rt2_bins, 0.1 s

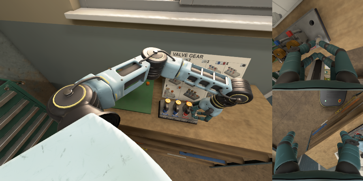R 376 -264 304, 0 0 -100, 0 100 0, 112, tips 19 -66 131, 19 66 131, -19 66 131, -19 -66 131. L 496 46 86, -3 17 -98, 18 -97 -17, 5, tips 19 10 129, 19 -11 131, -19 -6 129, -19 6 129. Base. Head 51 50. Camera 101 58 566, 40 50 -77, 78 -63 0

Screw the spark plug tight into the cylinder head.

0 128 128 128 128 128 128 0 128 128 128 128 128 128 128 128 128 128 128 128 129 128 128 128 128 128 255 128 129 128 128 125 130 128 126 129 128 129 129 128 128 128 128 128
